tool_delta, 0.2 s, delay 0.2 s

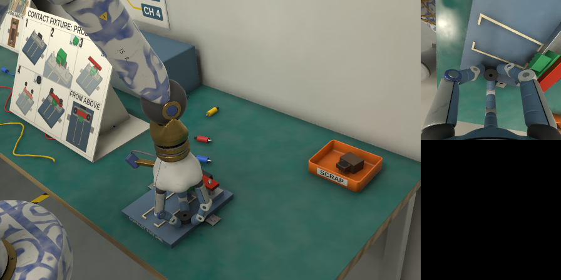R -114 623 660, 0 100 0, 79 0 62, 24, tips 0 -21 147, 18 10 147, -16 9 148. Base. Camera 651, -6 57 82, 99 11 0

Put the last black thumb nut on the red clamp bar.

R500500495500500500483t500511495i485492492m516491491 B500500500
